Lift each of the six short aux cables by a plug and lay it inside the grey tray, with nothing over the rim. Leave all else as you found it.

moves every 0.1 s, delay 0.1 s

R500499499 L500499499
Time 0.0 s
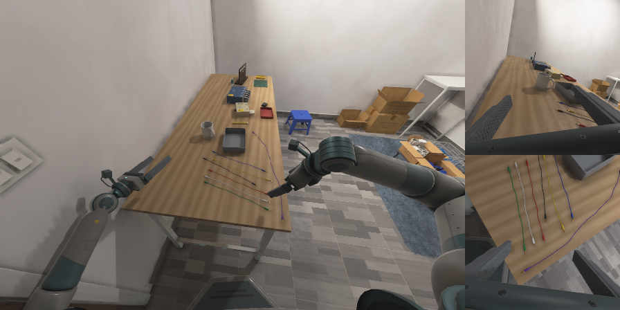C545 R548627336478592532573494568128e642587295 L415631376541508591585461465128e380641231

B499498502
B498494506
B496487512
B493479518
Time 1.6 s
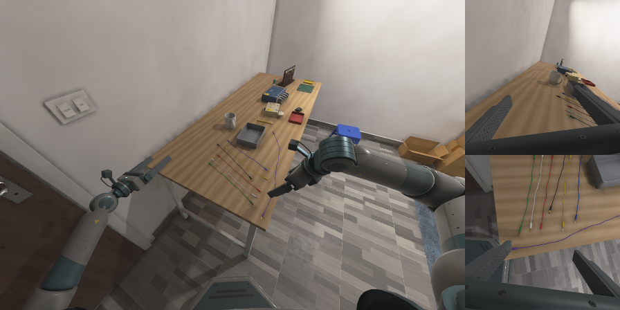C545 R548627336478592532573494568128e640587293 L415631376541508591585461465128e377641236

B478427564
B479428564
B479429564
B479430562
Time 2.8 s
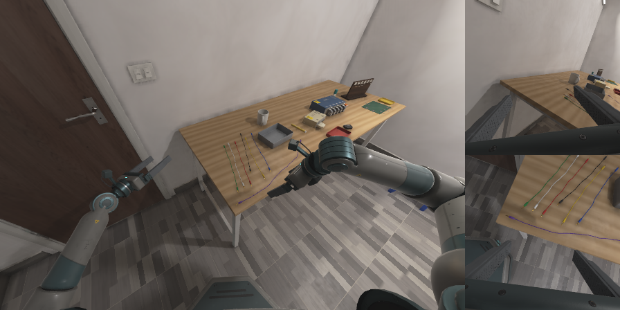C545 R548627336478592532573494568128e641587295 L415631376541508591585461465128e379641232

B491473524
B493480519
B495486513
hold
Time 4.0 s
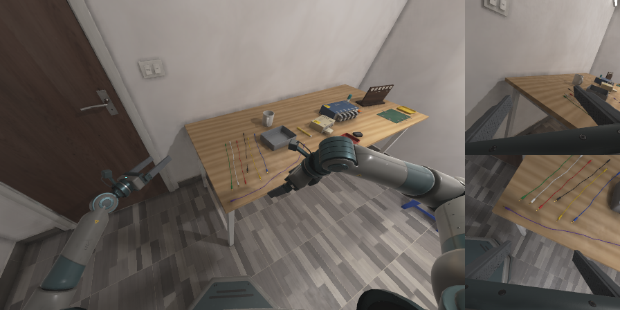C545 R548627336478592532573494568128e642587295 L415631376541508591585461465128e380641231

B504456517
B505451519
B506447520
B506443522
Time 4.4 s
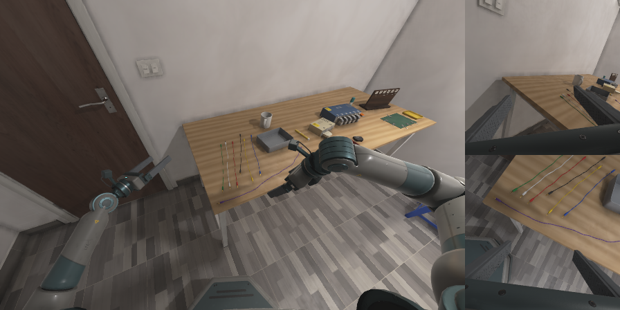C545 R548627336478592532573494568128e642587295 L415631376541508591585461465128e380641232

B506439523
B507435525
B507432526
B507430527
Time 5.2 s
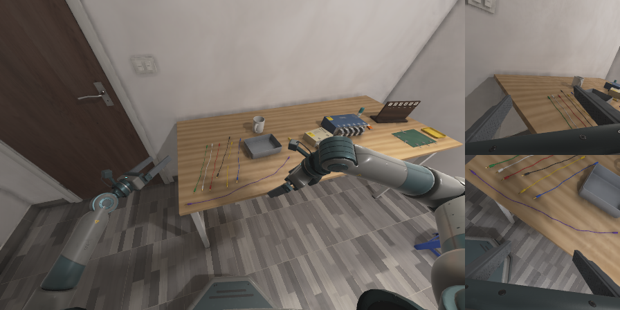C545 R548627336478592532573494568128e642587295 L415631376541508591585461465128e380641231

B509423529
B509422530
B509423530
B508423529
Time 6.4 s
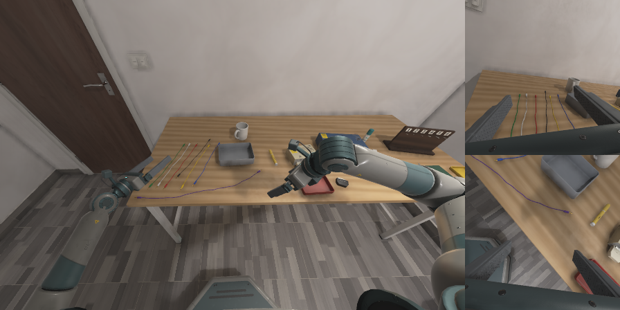C545 R548627336478592532573494568128e641587295 L415631376541508591585461465128e379641231

B506448520
B505453518
B504458517
B503462515
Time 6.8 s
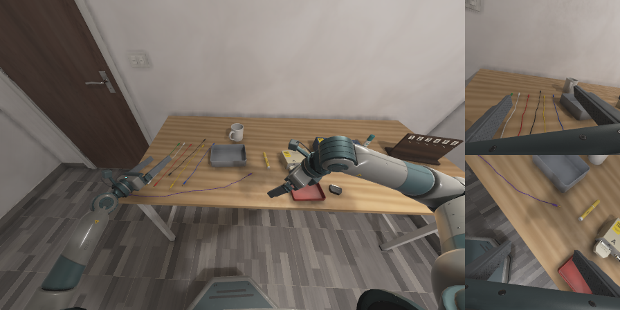C545 R548627336478592532573494568128e641587295 L415631376541508591585461465128e379641231

B503467513
B502473510
B502479508
B501484506
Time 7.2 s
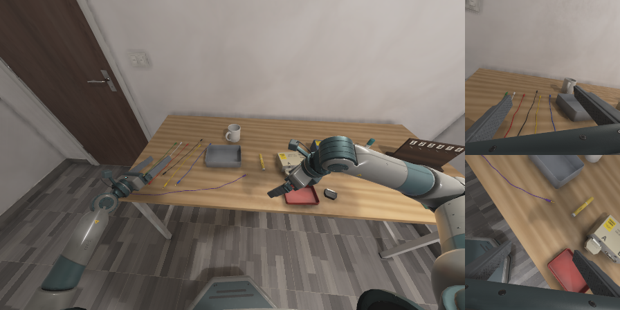C545 R548627336478592532573494568128e641587295 L415631376541508591585461465128e379641231

B501490504
B501495502
hold
hold
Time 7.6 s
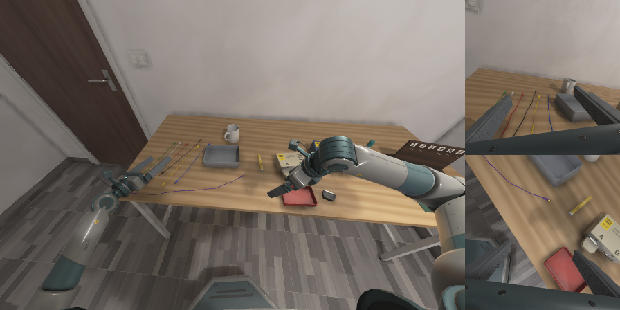C545 R548627336478592532573494568128e642587295 L415631376541508591585461465128e380641231

hold
hold
hold
L493498497499501502496
L484496494497502505475
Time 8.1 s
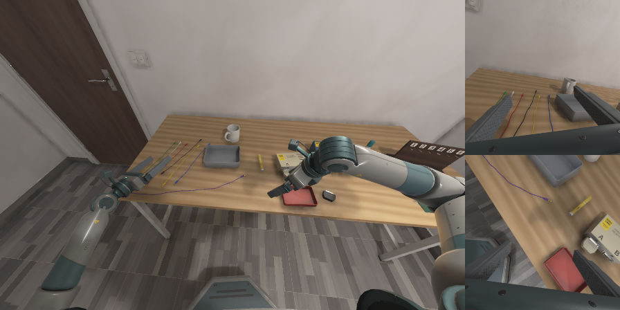C545 R548627336478592532573494568128e642587295 L415631376541508591585461465126e379640231

L468495488494503510500
L455495482491505514467
L445499479489507517500
L440503477487508519466
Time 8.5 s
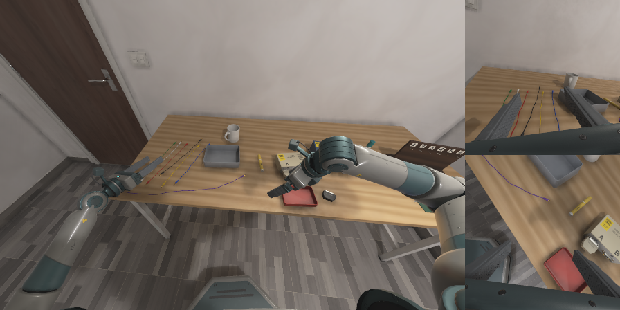C545 R548627336478592532573494568128e642587295 L408631373543516589587466465074e371634230

L440511477487508520500
L442518477486508521486
L445526478486508521500
L447533479486508521500
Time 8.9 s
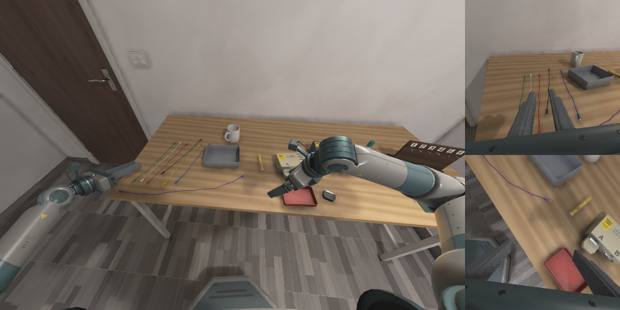C545 R548627336478592532573494568128e642587295 L387634366544540581590481460027e352613227

L451539480487508521500
L455543482488507520500
L465538485490506516500
L475530489492504512500
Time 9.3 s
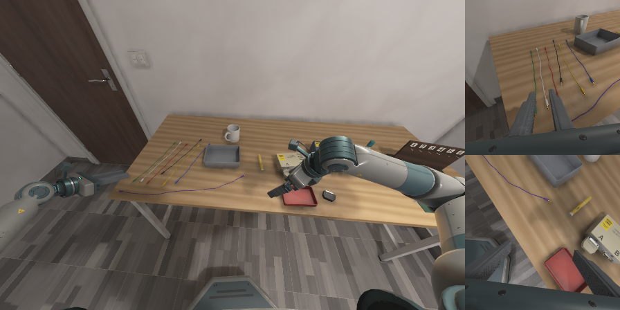C545 R548627336478592532573494568128e642587295 L372647360539559570589495454027e347604228

L486518493
hold
hold
hold
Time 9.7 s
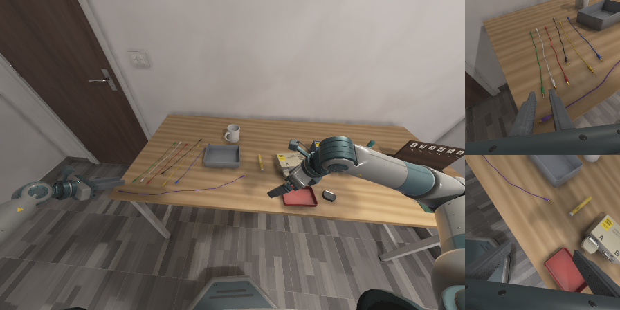C545 R548627336478592532573494568128e642587295 L367653358536566566588499452027e346603229

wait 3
L501498499
L501497499
hold
hold
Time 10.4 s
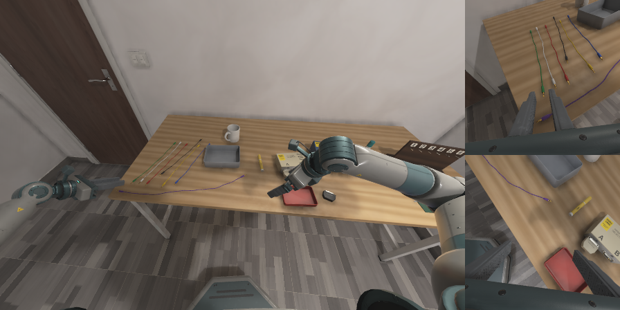C545 R548627336478592532573494568128e642587295 L367653358536566566588500452027e346603229

hold
L507505509
L512512519
L517521528
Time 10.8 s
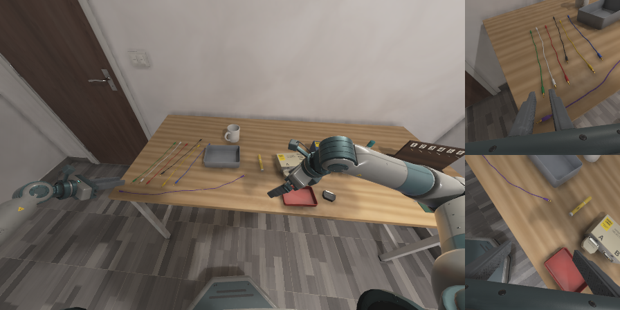C545 R548627336478592532573494568128e642587295 L368654360536566566588500452027e347604231

L518526531501499501500
L516523526
L512518519
hold
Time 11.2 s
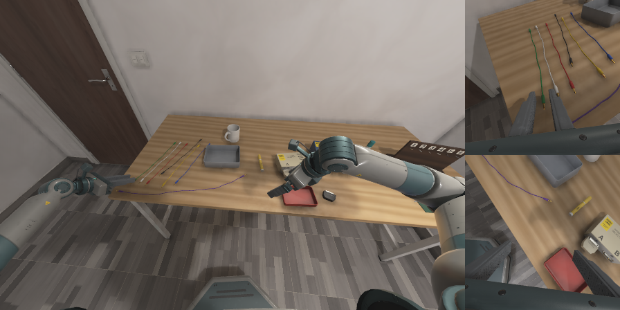C545 R548627336478592532573494568128e642587295 L373661368536566566588500452027e351610237

L503504504
L502501501500500500500
hold
hold
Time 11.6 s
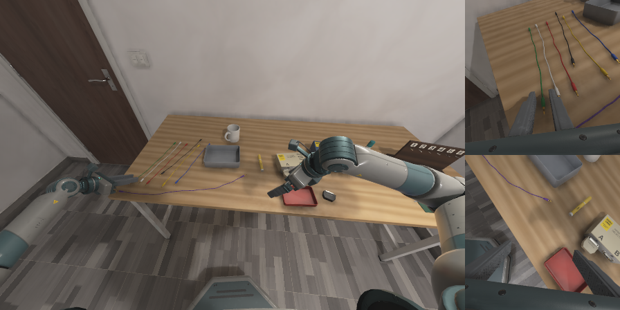C545 R548627336478592532573494568128e642587295 L374663370535566566588500453027e353613240

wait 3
L499499499
hold
L499499498
hold
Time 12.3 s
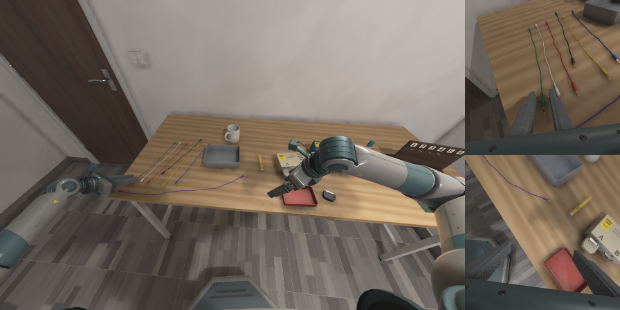C545 R548627336478592532573494568128e642587295 L374663370536566566588500453027e352613240

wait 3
L500499500
L500501500
L501503501500499499500
L501504500
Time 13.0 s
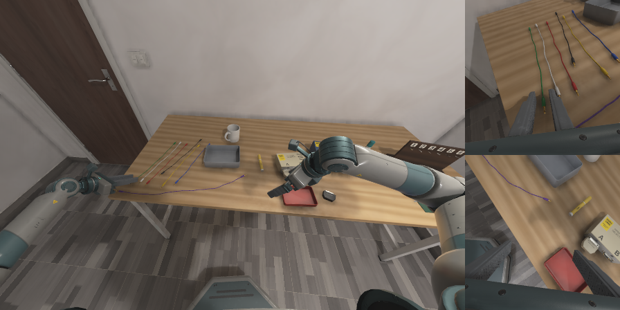C545 R548627336478592532573494568128e642587295 L373663370536566566588500453027e352613240

L501505500
L500505499
L500505499
L500499499
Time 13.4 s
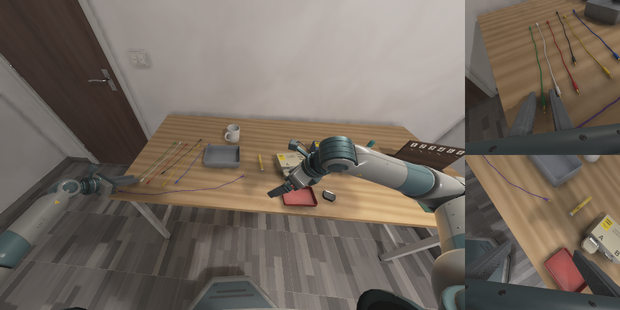C545 R548627336478592532573494568128e642587295 L373665370536565567588500453027e353614240

hold
hold
hold
hold
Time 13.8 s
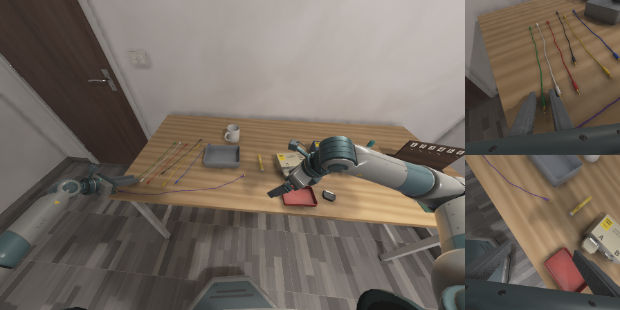C545 R548627336478592532573494568128e642587295 L373665370536565567588500453027e353614240

hold
L501499499500500500473
L501498499
hold
hold
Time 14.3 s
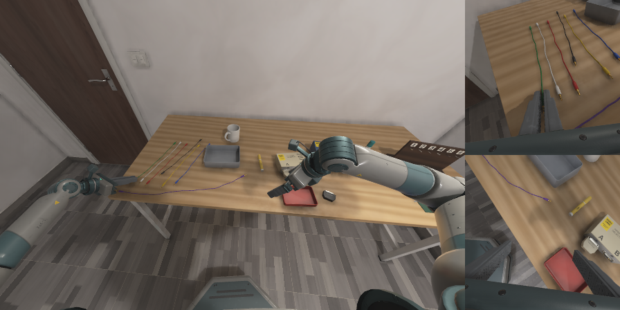C545 R548627336478592532573494568128e642587295 L374665370536566567588500453006e353614240

hold
hold
L502492503
L504485509501501501500
L508471519
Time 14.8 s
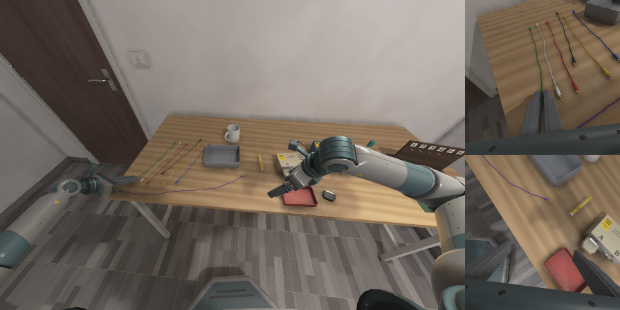C545 R548627336478592532573494568128e642587295 L374663371536565567588500453006e353613241

L512459528
L517450538
L520446545
L522445549500501500500
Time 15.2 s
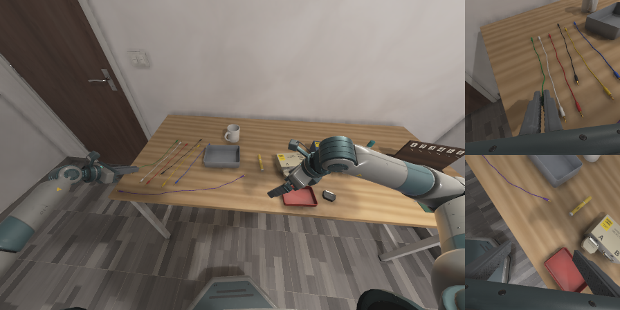C545 R548627336478592532573494568128e642587295 L378650381536565567588500452006e353611251

L522444551500502500500
L522444552
L522445552501503500500
L523445551501503500500
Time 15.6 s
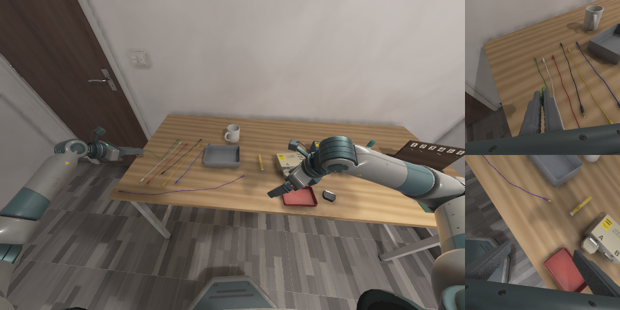C545 R548627336478592532573494568128e642587295 L385634398537566566587500450006e357607270

L523445551501503500500
L523444551501503500500
L523443551502503500500e530473563
L522441549502503500500
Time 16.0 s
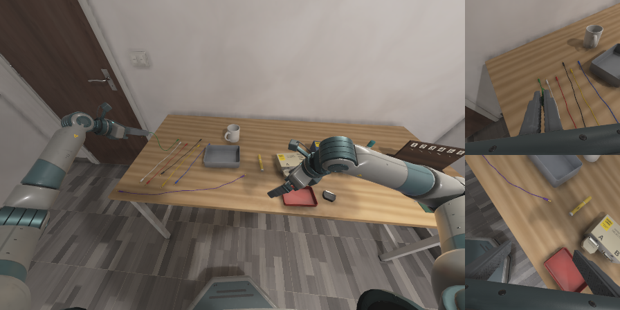C545 R548627336478592532573494568128e642587295 L392617414540565565585500447006e364599289

L520440545502503499500
L518439539502504499500
L516438533502504499500
L516437524502504500500
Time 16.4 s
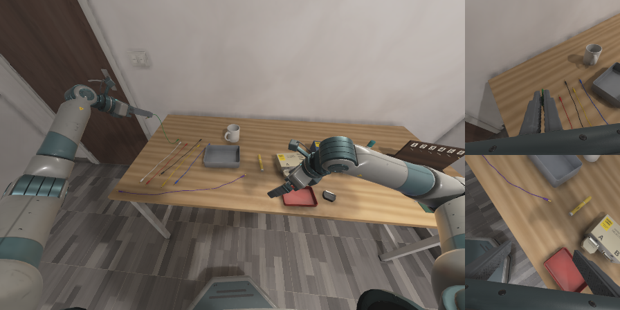C545 R548627336478592532573494568128e642587294 L397601426543563564583500444006e371591302

L518438515501504500500
L524440503501503500500
L530444493501503499500
L540451483501504499500e507490508
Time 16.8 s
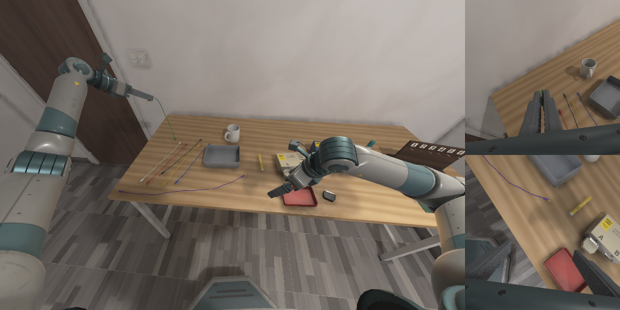C545 R548627336478592532573494568128e642587294 L403583431546563563581500441006e376578311

L548457477501504499500
L557465472501505499500
L562472469500505500500
L565480467500505500500
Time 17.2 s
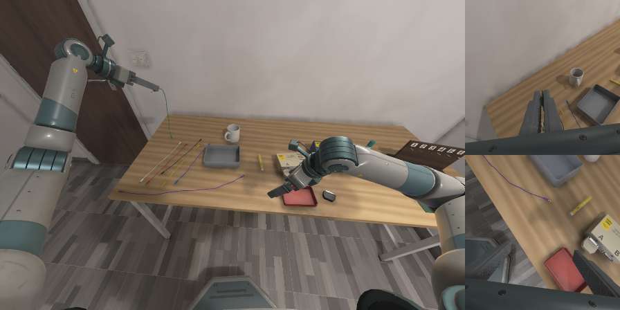C545 R548627336478592532573494568128e642587294 L420568423549562562578501437006e377576313

L566487466
L567493465500504499500
L566497466e516514507
L563499467500503499500
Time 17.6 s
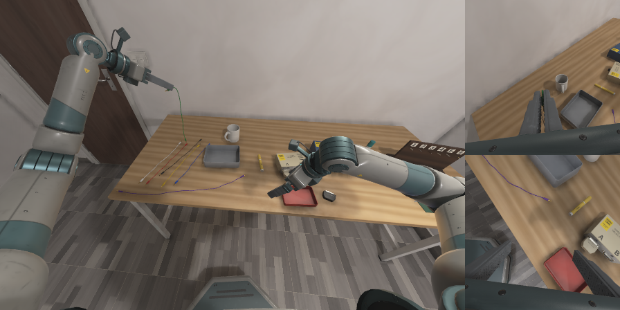C545 R548627336478592532573494568128e642587294 L441565413551561560576501435006e380579314

L559499470500503499500
L550499474
L542499478
L529499484
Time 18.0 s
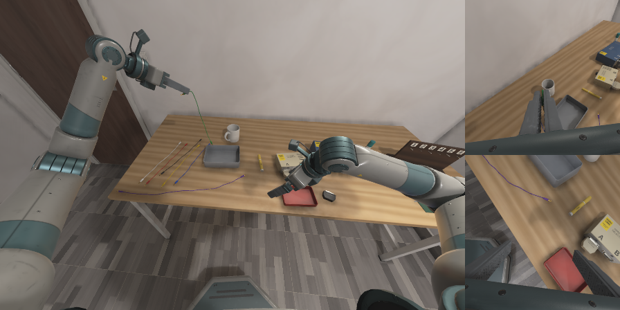C545 R548627336478592532573494568128e642587294 L456565406553561559574501433006e383582316

L520499489
L511499493
hold
hold
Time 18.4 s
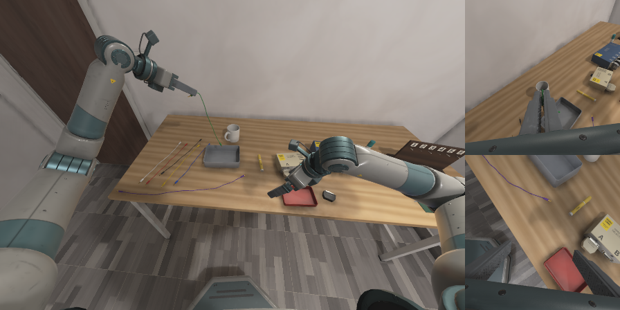C545 R548627336478592532573494568128e642587294 L463565402553561559574500433006e386583317

hold
hold
hold
hold
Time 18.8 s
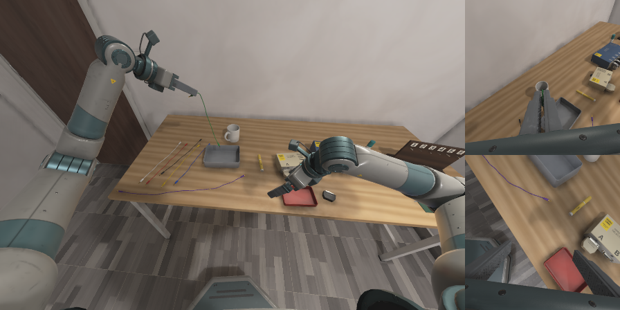C545 R548627336478592532573494568128e642587294 L463565402553561559574500433006e386583317

hold
hold
hold
hold
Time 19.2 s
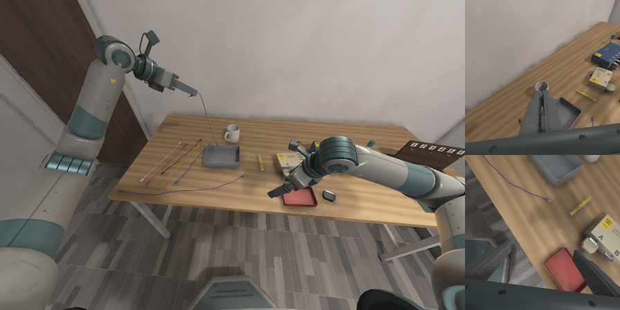C545 R548627336478592532573494568128e642587294 L463565402553561559574500433006e386583317

hold
hold
hold
hold
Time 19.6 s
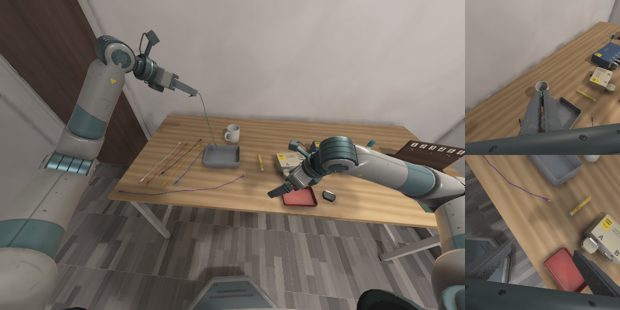C545 R548627336478592532573494568128e642587294 L463565402553561559574500433006e386583317

hold
hold
hold
hold
